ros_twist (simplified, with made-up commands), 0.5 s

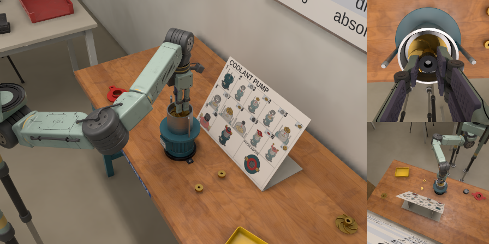R 753 -39 975, 0 0 -100, 9 -100 0, 24. Base. Camera 390 -959 1809, 28 68 -68, 93 -38 0

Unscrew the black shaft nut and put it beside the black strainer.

twist: {linear: {x: -0.001, y: 0.000, z: 0.000}, angular: {x: 0.00, y: 0.00, z: 2.25}}
gripper: {position: 0.020}
cmd_vel: {linear: {x: 0.000, y: 0.000}, angular: {z: 0.000}}
